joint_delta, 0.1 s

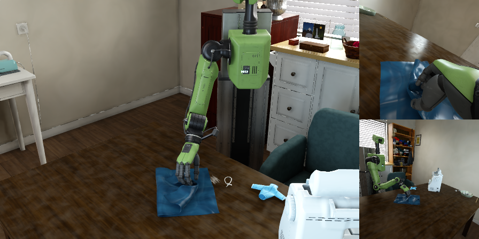R joints 16 13 106 -81 37, 579 -253 42, 19 14 -97, 84 -53 8, 34, tips 15 23 125, 22 71 125, 4 72 125, -12 72 122. Torso joints 592. Camera 1775 -226 857, -90 -5 -42, -5 100 -2

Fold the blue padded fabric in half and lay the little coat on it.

R501500502498493504t500497500i499503500m500503500r500503500
